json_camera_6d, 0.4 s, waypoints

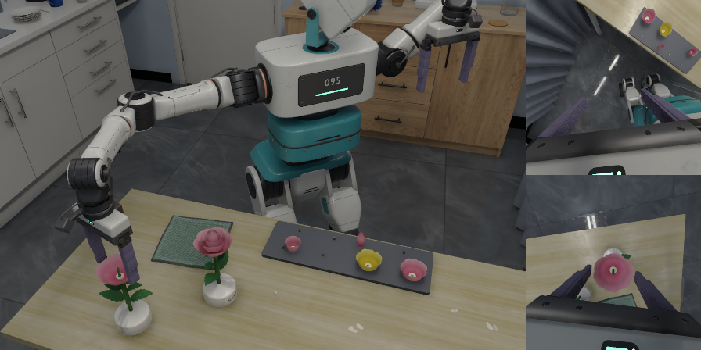R -328 206 1082, 4 81 59, -80 -33 50, 102. L 490 -254 1315, 4 80 59, -94 24 -26, 128. Base. Camera 994, -4 -80 -59
{"right": {"position": [-0.328, 0.206, 1.082], "rotation": [-0.597, 0.494, -0.632, -0.802, -0.326, 0.501], "gripper": 0.102}, "left": {"position": [0.490, -0.254, 1.315], "rotation": [0.350, 0.545, -0.762, -0.936, 0.238, -0.260], "gripper": 0.128}, "base": [0.000, 0.000, 0.000]}

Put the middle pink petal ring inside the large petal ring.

{"right": {"position": [-0.298, 0.181, 1.052], "rotation": [-0.594, 0.495, -0.634, -0.804, -0.331, 0.494], "gripper": 0.102}, "left": {"position": [0.490, -0.254, 1.315], "rotation": [0.350, 0.545, -0.762, -0.936, 0.238, -0.260], "gripper": 0.128}, "base": [0.000, 0.000, 0.000]}
